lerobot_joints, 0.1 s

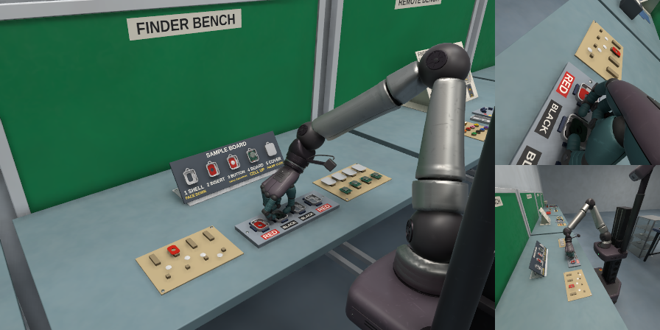R joints 47 34 56 112 15 46 -97, 431 101 18, 0 3 -100, 0 100 3, 15, tips 18 26 106, 18 68 108, 6 44 68, -10 41 60, -21 40 54. Torso joints 525. Base. Camera -223 682 625, 72 -53 -46, -60 -80 -1
{"j1.pos": 47.4, "j2.pos": 34.2, "j3.pos": 56.3, "j4.pos": 111.5, "j5.pos": 15.0, "j6.pos": 46.4, "j7.pos": -97.0, "grip.pos": 16, "thumb_x.pos": 17.8, "thumb_y.pos": 25.7, "thumb_z.pos": 106.2, "index_x.pos": 17.6, "index_y.pos": 67.7, "index_z.pos": 108.1, "middle_x.pos": 6.5, "middle_y.pos": 43.9, "middle_z.pos": 67.5, "ring_x.pos": -9.7, "ring_y.pos": 40.9, "ring_z.pos": 60.4, "little_x.pos": -21.4, "little_y.pos": 40.4, "little_z.pos": 54.3, "t1.pos": 524.6, "forward.pos": 0.0, "left.pos": 0.0, "turn_left.pos": 0.0}

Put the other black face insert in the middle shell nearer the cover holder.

{"j1.pos": 47.7, "j2.pos": 34.2, "j3.pos": 56.5, "j4.pos": 111.9, "j5.pos": 15.2, "j6.pos": 46.0, "j7.pos": -97.3, "grip.pos": 16, "thumb_x.pos": 17.8, "thumb_y.pos": 25.7, "thumb_z.pos": 106.3, "index_x.pos": 17.6, "index_y.pos": 67.8, "index_z.pos": 108.1, "middle_x.pos": 6.5, "middle_y.pos": 43.9, "middle_z.pos": 72.5, "ring_x.pos": -9.7, "ring_y.pos": 39.0, "ring_z.pos": 62.9, "little_x.pos": -21.4, "little_y.pos": 39.6, "little_z.pos": 57.9, "t1.pos": 524.6, "forward.pos": 0.0, "left.pos": 0.0, "turn_left.pos": 0.0}
